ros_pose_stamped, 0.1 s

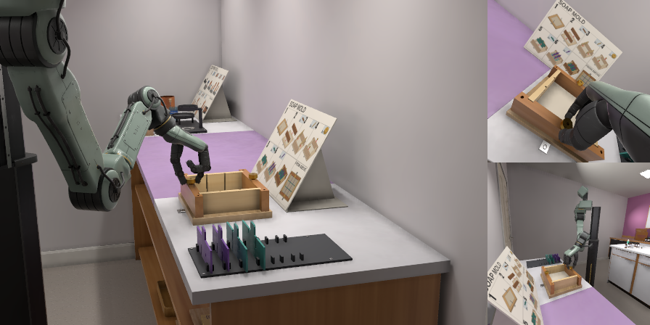R 34 593 98, 0 0 -100, 73 68 0, 12, tips 19 34 149, 21 75 150, 8 55 99, -14 49 88. Base. Camera 984 -833 559, -46 85 -24, 88 48 -1
pose: {position: {x: 0.0341, y: 0.5933, z: 0.0982}, orientation: {x: 0.398, y: 0.917, z: 0.002, w: 0.000}}
gripper: {position: 0.0124}
thumb: {thumb_x: 0.0188, thumb_y: 0.0336, thumb_z: 0.1488}
index: {index_x: 0.0211, index_y: 0.0754, index_z: 0.1504}
middle: {middle_x: 0.0076, middle_y: 0.0547, middle_z: 0.0987}
ring: {ring_x: -0.0136, ring_y: 0.0488, ring_z: 0.0884}
base: {forward: 0.0000, left: 0.0000, turn_left: 0.000}

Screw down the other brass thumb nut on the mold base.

pose: {position: {x: 0.0336, y: 0.5930, z: 0.0985}, orientation: {x: 0.399, y: 0.917, z: 0.001, w: 0.000}}
gripper: {position: 0.0200}
thumb: {thumb_x: 0.0178, thumb_y: 0.0286, thumb_z: 0.1488}
index: {index_x: 0.0231, index_y: 0.0804, index_z: 0.1504}
middle: {middle_x: 0.0076, middle_y: 0.0550, middle_z: 0.0979}
ring: {ring_x: -0.0136, ring_y: 0.0489, ring_z: 0.0886}
